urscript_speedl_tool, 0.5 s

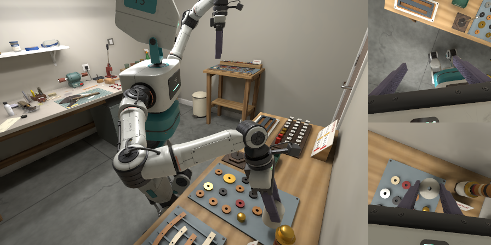R 242 504 353, 34 93 -16, -44 0 -90, 51. L 165 164 979, 0 100 0, -22 0 -98, 128. Base. Camera 604, -3 49 87, 100 5 0

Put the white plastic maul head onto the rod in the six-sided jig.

speedl(in_tool([-0.033, -0.117, -0.123, 0.24, 0.01, -0.63]), a=5) # right
rq_move(172) # right
speedl(in_tool([0.000, 0.000, 0.000, 0.00, 0.00, 0.00]), a=5) # left
rq_move(0) # left
set_base([0.000, 0.000, 0.000])
